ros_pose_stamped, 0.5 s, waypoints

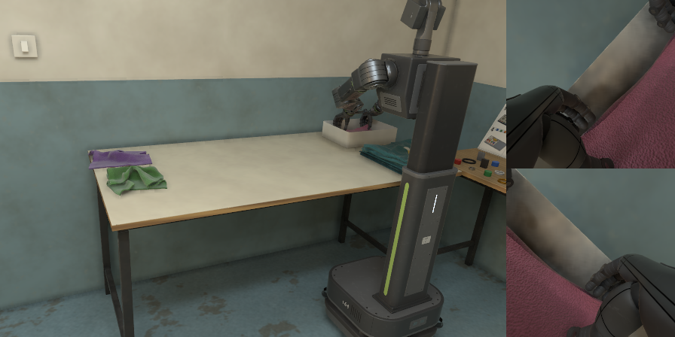R 619 -292 60, 9 0 -100, 100 0 9, 47, tips 13 9 104, 17 69 106, 3 69 105, -10 69 102, -23 70 92. L 617 -122 58, 9 1 -100, -99 14 -9, 47, tips 12 -10 104, 18 -69 105, 3 -69 105, -11 -69 102, -23 -71 92. Base. Camera -1194 1364 658, 83 -43 -36, -44 -90 6
right_pose: {position: {x: 0.6187, y: -0.2918, z: 0.0599}, orientation: {x: 0.705, y: 0.707, z: 0.032, w: 0.035}}
right_gripper: {position: 0.0466}
right_thumb: {thumb_x: 0.0128, thumb_y: 0.0095, thumb_z: 0.1040}
right_index: {index_x: 0.0174, index_y: 0.0686, index_z: 0.1055}
right_middle: {middle_x: 0.0033, middle_y: 0.0688, middle_z: 0.1051}
right_ring: {ring_x: -0.0104, ring_y: 0.0687, ring_z: 0.1025}
right_little: {little_x: -0.0228, little_y: 0.0704, little_z: 0.0921}
left_pose: {position: {x: 0.6171, y: -0.1220, z: 0.0581}, orientation: {x: -0.655, y: 0.754, z: -0.027, w: 0.035}}
left_gripper: {position: 0.0465}
left_thumb: {thumb_x: 0.0125, thumb_y: -0.0099, thumb_z: 0.1042}
left_index: {index_x: 0.0175, index_y: -0.0690, index_z: 0.1049}
left_middle: {middle_x: 0.0033, middle_y: -0.0690, middle_z: 0.1050}
left_ring: {ring_x: -0.0106, ring_y: -0.0689, ring_z: 0.1023}
left_little: {little_x: -0.0231, little_y: -0.0708, little_z: 0.0920}
base: {forward: 0.0000, left: 0.0000, turn_left: 0.000}

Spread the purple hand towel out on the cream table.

right_pose: {position: {x: 0.5910, y: -0.2896, z: 0.1475}, orientation: {x: 0.705, y: 0.706, z: 0.049, w: 0.049}}
right_thumb: {thumb_x: 0.0129, thumb_y: 0.0096, thumb_z: 0.1041}
right_index: {index_x: 0.0175, index_y: 0.0689, index_z: 0.1055}
right_middle: {middle_x: 0.0034, middle_y: 0.0680, middle_z: 0.1047}
right_ring: {ring_x: -0.0104, ring_y: 0.0688, ring_z: 0.1024}
right_little: {little_x: -0.0227, little_y: 0.0706, little_z: 0.0921}
left_pose: {position: {x: 0.5906, y: -0.1189, z: 0.1463}, orientation: {x: -0.631, y: 0.773, z: -0.043, w: 0.053}}
left_gripper: {position: 0.0467}
left_thumb: {thumb_x: 0.0126, thumb_y: -0.0092, thumb_z: 0.1039}
left_index: {index_x: 0.0173, index_y: -0.0692, index_z: 0.1053}
left_middle: {middle_x: 0.0034, middle_y: -0.0691, middle_z: 0.1045}
left_ring: {ring_x: -0.0103, ring_y: -0.0694, ring_z: 0.1017}
left_little: {little_x: -0.0227, little_y: -0.0704, little_z: 0.0919}
base: {forward: 0.0000, left: 0.0001, turn_left: 0.000}
